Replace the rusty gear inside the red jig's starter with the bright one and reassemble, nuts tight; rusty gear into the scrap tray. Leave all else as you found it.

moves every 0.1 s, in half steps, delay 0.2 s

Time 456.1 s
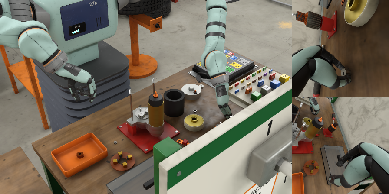C537 R456643428500600500598500481014t512521605i513558605m505537562e363577442 L569702478542591495511500599008t513475604i513446605m505463561e558616560

hold
Li501507498m500500497
L498494502
L498488502
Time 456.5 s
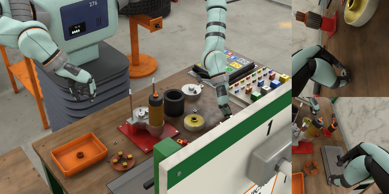C537 R456643428500600500598500481014t512521605i513558605m505537562e363577442 L569702478542591495511500599008t513475604i513446605m505463558e558616560

L491476502500502500500m500500498
L482462501500504500500
L464450499500510500500
L447438498500516500500m500500498
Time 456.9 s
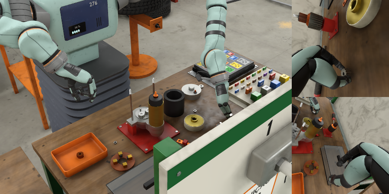C537 R456643428500600500598500481014t512521605i513558605m505537562e363577442 L568699478542591495512500599008t513475604i513446605m505463555e558612561

L431434497500520500500
L422432495500522500500e493448497
Re502500498 L420432495500522500500e489444492
R500496502 L418434495500524500500e486444489
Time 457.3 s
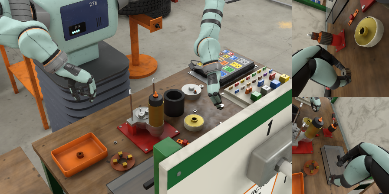C537 R456643428500600500598500481014t512521605i513558605m505537562e363578442 L556686476541590490524500597008t513475604i513446605m505463553e557602562

L416432494500524500500e484448487
L415432496502524502500e482450486
L417432496502524502500e479448484
L417434496500524500500e475442483
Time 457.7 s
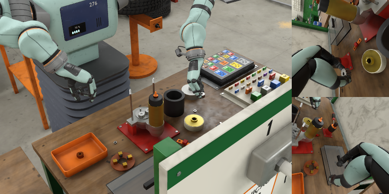C537 R456642428500600500598500481014t512521605i513558605m505537562e363577442 L538671475539590482541500591008t513475604i513446605m505463553e554590561

L418434495500524500500
L416436494500524502500
L414444494500524502500
L411456495500526500500
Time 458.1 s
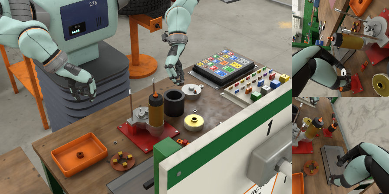C537 R456643428500600500598500481014t512521605i513558605m505537562e363577442 L520657473535590476557500582008t513475604i513446605m505463553e548578557

L409478495500526500500
L411500495500526500500
L429528497500522502500
L449552499500516502500
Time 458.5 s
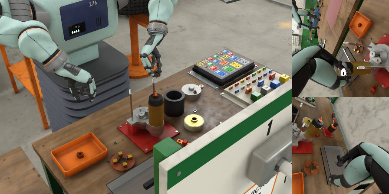C537 R456642428500600500598500481014t512521605i513558605m505537562e363577442 L500650471530590470571500570008t513475604i513446605m505463553e542573549

L474576499
L489590502
L497588504
L499578504500502500500
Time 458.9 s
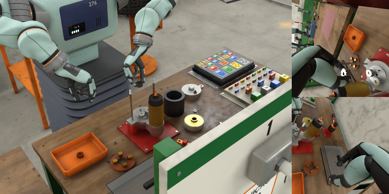C537 R455643428500600500598500481014t512521605i513558605m505537562e363577442 L490664470527591467578500563008t513475604i513446605m505463553e546589539

L499556504
L499534504
L499514504
hold
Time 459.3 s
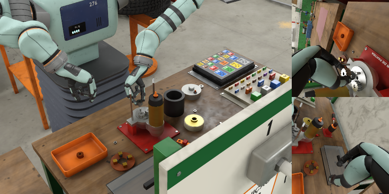C537 R456643428500600500598500481014t512521605i513558605m505537562e363577442 L490679470526591467578500562008t513475604i513446605m505463553e548602536

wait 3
L502498502
hold
L501496504
hold
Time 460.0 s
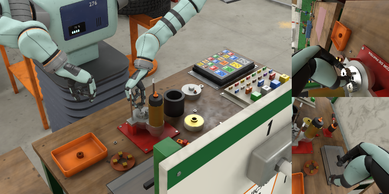C537 R456643428500600500598500481014t512521605i513558605m505537562e363577442 L490681470526591467578500562008t513475604i513446605m505463553e548603537

hold
hold
L500500502498500500500
L500504502
L500510502498500500500
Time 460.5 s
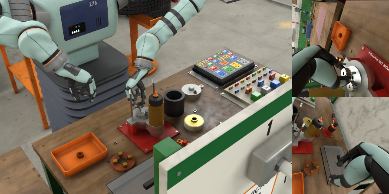C537 R456643428500600500598500481014t512521605i513558605m505537562e363577442 L491681470526591467578500562008t513475604i513446605m505463553e548603537

L502514502
L502514502498500498500t499492498
L500512502
L500508502
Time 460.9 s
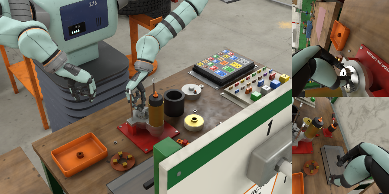C537 R456643428500600500598500481014t512521605i513558605m505537562e363577442 L491684470527590466578500562008t513475604i513446605m505463553e549607537

hold
L502500502
hold
hold
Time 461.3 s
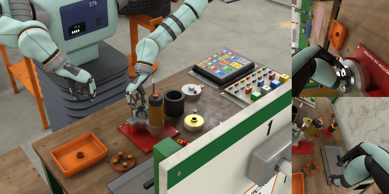C537 R455642428500600500598500481014t512521605i513558605m505537562e363577442 L491685470527590466578500562007t512475604i513446605m505463553e549608537

hold
Lt500496499i500504499
Lt500501500i500501500
Li500499500
Lt500502500i500498500
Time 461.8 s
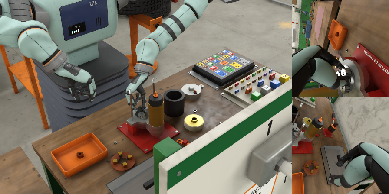C537 R456643428500600500598500481014t512521605i513558605m505537562e363577442 L491685470527590466578500562008t512475604i513446605m505463553e549608537

L500498502t500502500i500498500
Lt500503500i500497500
Lt500504500i500497500m500500501
Lm500501505
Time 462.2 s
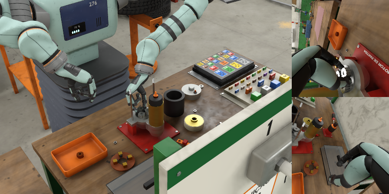C537 R456643428500600500598500481014t512521605i513558605m505537562e363577442 L491686470528590466578500562012t512478604i513443605m505463553e549609537

Lm500501506
Li500499500m500501506
L500496502m500500502
L500494502m500500502
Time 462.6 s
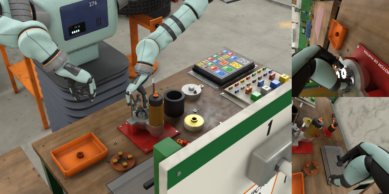C537 R456642428500600500598500481014t512521605i513558605m505537562e363577442 L491686470527590466578500562015t512480604i513441605m505464559e549609536

L500488502m500500502
L500480502
L500474502m500500502e496474499
L499472504e494472499
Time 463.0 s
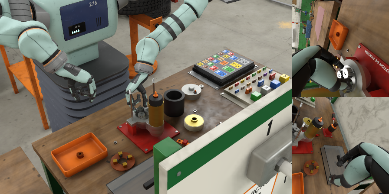C537 R456643428500600500598500481014t512521605i513558605m505537562e363577442 L491683470527590466578500562016t512481604i513440605m505464561e549607537

L499474504m500499501e499476504
L500480502e498484502
L500486502e498488500
Le502496502
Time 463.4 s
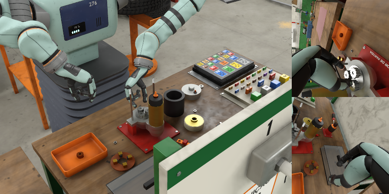C537 R456643428500600500598500481014t512521605i513558605m505537562e363577442 L491679470527590466578500562016t512481604i513440605m505464562e548601537

hold
hold
hold
hold
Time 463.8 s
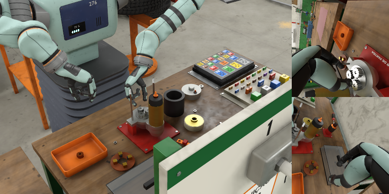C537 R456643428500600500598500481014t512521605i513558605m505537562e363577442 L491678470527590466578500562016t512481604i513440605m505463562e548601537

hold
Lt500504501i500496501m500500504
Lt500512502i500487502m499498517
Lt500522501i501478501m498481536
Lt501525498i504479498m497454538
Lt501519497i504483497m499454527
Li504490498m500464510
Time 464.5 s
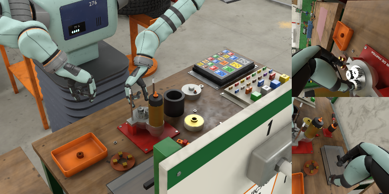C537 R456643428500600500598500481014t512521605i513558605m505537562e363577442 L491678470527590466578500562042t512496606i513424607m504457588e548601537

Lm501482501
Lm500491499
Lm500493499
L500496502t500498501i500502501m500500499
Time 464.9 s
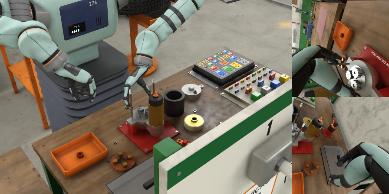C537 R456642428500600500598500481014t512521605i513558605m505537562e363577442 L491678470527590466578500562080t513510603i518411604m504412606e548601537

L500486502m500502500
L500472502m500503500
L502448502
L501428504e487428516
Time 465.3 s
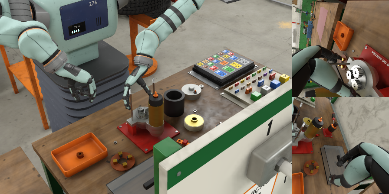C537 R456643428500600500598500481014t512521605i513558605m505537562e363577442 L491676470527590466578500562080t513508604i518413605m504412605e548598538

L502412502500498502500e476410520
L510406502502494502500e470404529
L528418501505484505500m499501500
L549438497510472510500
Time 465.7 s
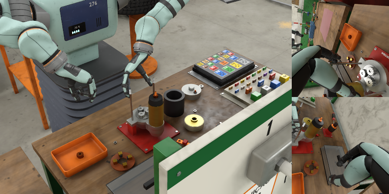C537 R456642428500600500598500481014t512521605i513558605m505537562e363577442 L491660470527590466578500563080t513508604i518413605m505412605e544580543

L574462496513462515500
L588484496515454519500
L590508497515452519500
L584528498511454518500
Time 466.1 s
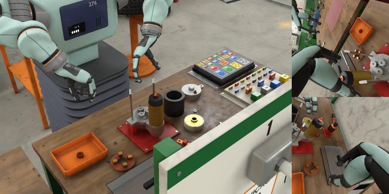C537 R455643428500600500598500481014t512521605i513558605m505537562e363577442 L504650470525595480561501579080t513508604i518413605m504413605e541570551

L569550499509462516500
L557568501506470513500
L551582500504474513500
L547588501502474513500
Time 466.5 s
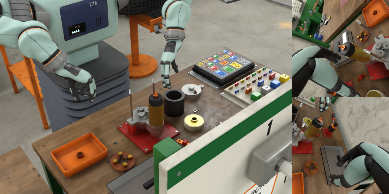C537 R456642428500600500598500481014t512521605i513558605m505537562e363577442 L520658469515599495534500594080t513508604i518413605m504414605e546577551

L544590502502476511500
L542588502502478511500
L538582501500480510500
L533568500499482508500
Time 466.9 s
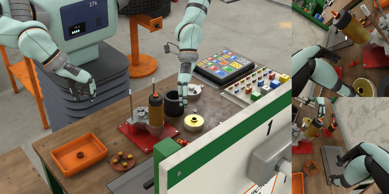C537 R456643428500600500598500481014t512521605i513558605m505537562e363577442 L530678469506600499515500599080t513508604i518413605m504414605e552593549

L524548501499486506500
L514528503499492504500
L506512503
L500502502500498500500
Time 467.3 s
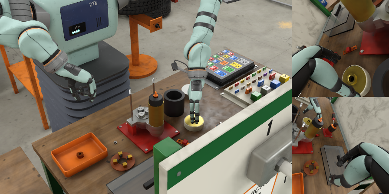C537 R456642428500600500598500481014t512521605i513558605m505537562e363577442 L537692469500600500503500600080t513508604i518413605m504414605e554604549

hold
hold
hold
L500496502
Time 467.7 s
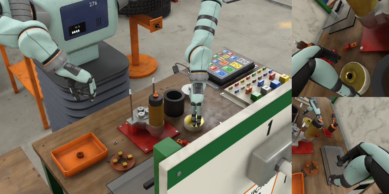C537 R456643428500600500598500481014t512521605i513558605m505537562e363577442 L537693469500600500502500600080t513508604i518413605m504414605e554605549

L500498502
L500504502
L497512504
L499518504
L499522504
L499522504
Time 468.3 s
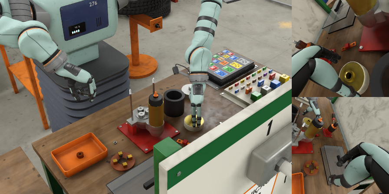C537 R456642428500600500598500481014t512521605i513558605m505537562e363577442 L537695469500600500502500600080t513508604i518413605m504414605e554607549

L499518504
L500508502
L500502502
hold
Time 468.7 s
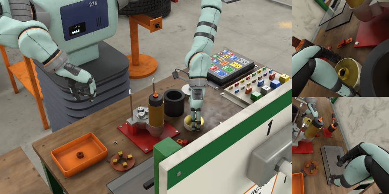C537 R456643428500600500598500481014t512521605i513558605m505537562e363577442 L537700469500600500502500600080t513508604i518413605m504414605e555611548

hold
Lt500496500i500503500m500503500
Lt500494500i500505500m500505500
Li500505500
Lt500495500i500505500m500505500
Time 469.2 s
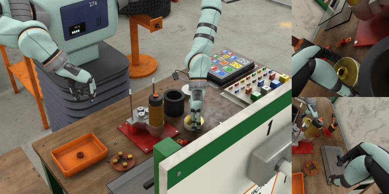C537 R456642428500600500598500481014t512521605i513558605m505537562e363577442 L537700469500600500502500600075t513504605i517417605m504416605e555611548

Lt500495500i500505500m500505500
Lt500494500i500505500m500505500
Lt500499500i501500500m500505500
Lt500496501i500502501m500501500
Lt500488501i500507501m500503500
Lt500479500i499513501m500505500
Lt500478499i500514500m500506500
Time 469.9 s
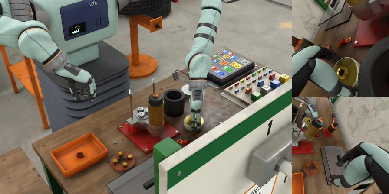C537 R456643428500600500598500481014t512521605i513558605m505537562e363577442 L537700469500600500502500600065t513500605i518422606m504422605e555611548

Lt501479499m500507500
hold
Li499514500
hold
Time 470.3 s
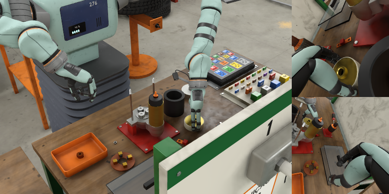C537 R456643428500600500598500481014t512521605i513558605m505537562e363577442 L537701469500600500502500600063t513498605i518422605m504422605e555611548

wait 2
L498494502
L498488502
L495472503e496472497
L489456504
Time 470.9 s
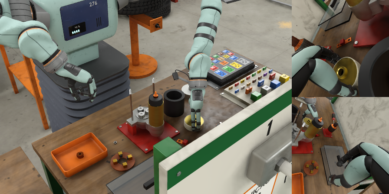C537 R456643428500600500598500481014t512521605i513558605m505537562e363577442 L537700469500600500502500600063t513498605i518422605m503422605e555611548

L479436502
L469418500
L462408499500502500500
L457404500
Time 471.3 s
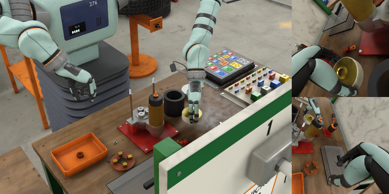C537 R456643428500600500598500481014t512521605i513558605m505537562e363577442 L533687469500600500502500600063t513498605i518422605m503422605e554600550

L455402500
L453402499e473428501
L451404499e471430503
L449408500e471440503
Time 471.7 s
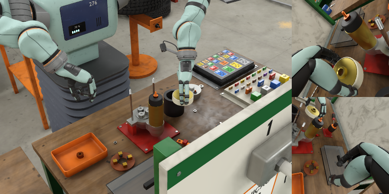C537 R456643428500600500598500481014t512521605i513558605m505537562e363577442 L524666469500600500503500600063t513498605i518422605m503422606e549585551

L441422499e471450494
L429442499500502500500e468458484
L419468497e468470467
L413494496e468486453
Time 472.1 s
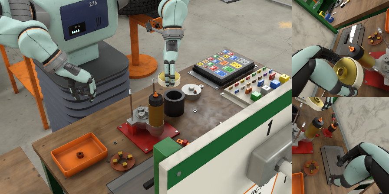C537 R456642428500600500598500481014t512521605i513558605m505537562e363577442 L511650468500600500503500600063t513498605i518422605m503422606e543573550

L425522498e475504448
L445550500e488526447
L469572500e503552450
L487588502e514570456
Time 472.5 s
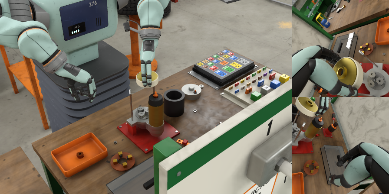C537 R455643428500600500598500481014t512521605i513558605m505537562e363577442 L495655467500600500503500600063t513498605i518422605m503422606e537573540

L497590504e519578465
L499578504e515572472
L499556504e510552481
L499534504
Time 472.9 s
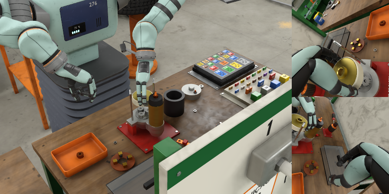C537 R456643428500600500598500481014t512521605i513558605m505537562e363577442 L494674466500600500503500600063t513498605i518422605m503422606e540588531

L499514504
L499502504500502500500
hold
Lt502480499i499514500
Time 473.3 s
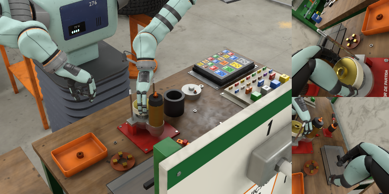C537 R455643428500600500598500481014t512521605i513558605m505537562e363577442 L493679467500600500504500600063t513498605i518422605m503422606e541593530

hold
L500498502
L500504502
L501512504502500500500
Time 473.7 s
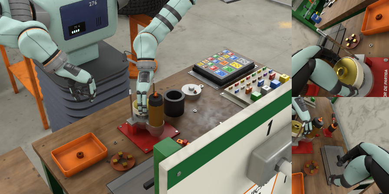C537 R456643428500600500598500481014t512521605i513558605m505537562e363577442 L493679467500600500504500600063t514498605i517422605m503422606e541593530

L501518504
L502518502
L502514502
L499508504
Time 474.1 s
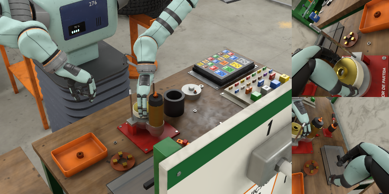C537 R456643428500600500598500481014t512521605i513558605m505537562e363577442 L494683467500600501504499600063t514498605i517422605m503422606e542596529

L499504504
hold
hold
hold
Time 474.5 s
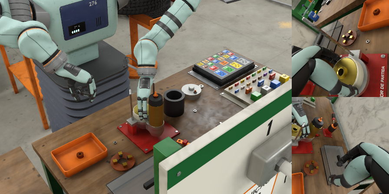C537 R456643428500600500598500481014t512521605i513558605m505537562e363577442 L494685467500600501504499600063t514498605i517422605m503422606e542598529

Lt500490501i500507501m500503500
Lt500501500i500501500m500501500
Li500499500m500499500
Lt500501500i500498500m500498500
Lt500501500i500498500m500497500
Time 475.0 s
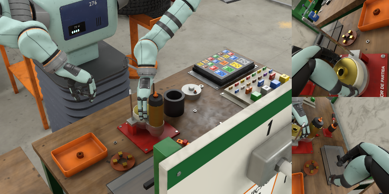C537 R456643428500600500598500481014t512521605i513558605m505537562e363577442 L494685467500600501504499600065t514500605i517422605m503422606e542598529

Lt500502500i500497500m500497500
Lt500507500i500494500m500493500
hold
Lt499505500
hold
